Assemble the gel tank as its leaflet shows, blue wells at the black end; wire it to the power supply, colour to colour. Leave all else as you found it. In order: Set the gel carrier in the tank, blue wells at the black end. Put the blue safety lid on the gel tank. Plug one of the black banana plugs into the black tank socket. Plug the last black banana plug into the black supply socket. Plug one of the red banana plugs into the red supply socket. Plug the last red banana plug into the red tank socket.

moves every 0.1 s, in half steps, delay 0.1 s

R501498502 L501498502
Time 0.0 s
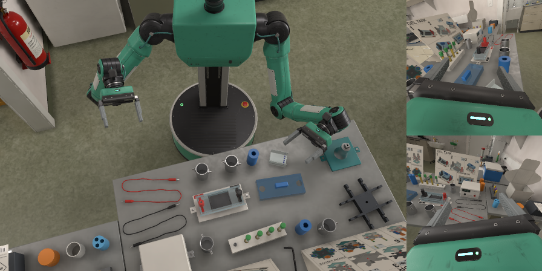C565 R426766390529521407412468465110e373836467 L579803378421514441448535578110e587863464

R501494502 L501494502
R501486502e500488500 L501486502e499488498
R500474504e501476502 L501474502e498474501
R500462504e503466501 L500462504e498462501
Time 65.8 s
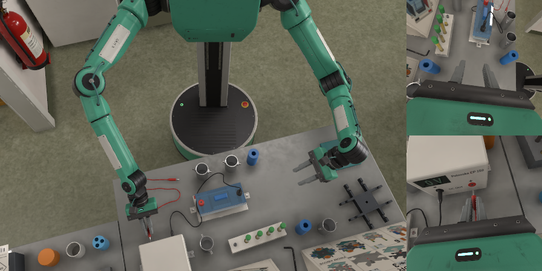C565 R444832309520570431404501473010e397743418 L577796351433572482474500597040e623790448

R505498493497496499500e515512494
R504500491e520512491
R502498492500498500500e517514493
R502498495e512512498
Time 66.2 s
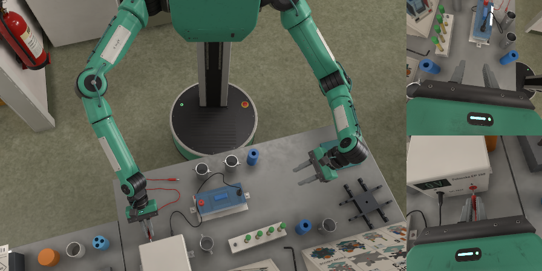C565 R444832307521569431404501471010e398745418 L577796351433572482474500597040e623790448

R503498496e513516495
R503496498e510518497
R502496499e508516498
R502500499
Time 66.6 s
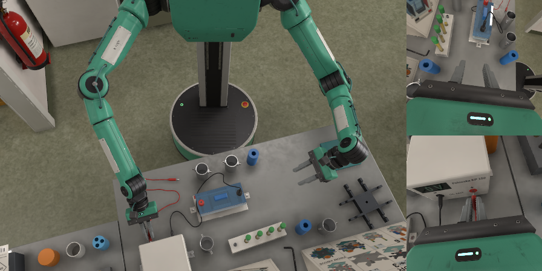C565 R445832305521569431404500471010e399747418 L577796351433572482474500597040e623790448

R502500503
hold
hold
R502498499
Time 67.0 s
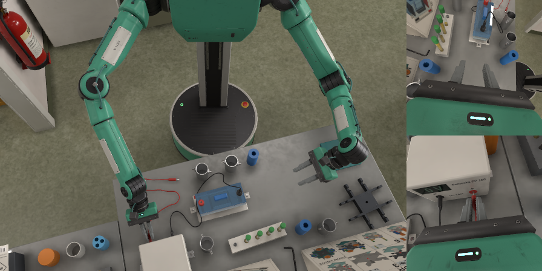C565 R445832305521569431404501471010e399748418 L577796351433572482474500597040e623790448

R505498493
R507498487
R507500487
R506500485
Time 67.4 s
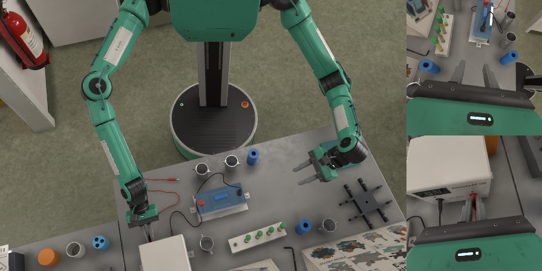C565 R445832303521569431404501471010e402749417 L577796352433572482474500597040e623790448

R506498483
R505498481
R506498483
R505498481
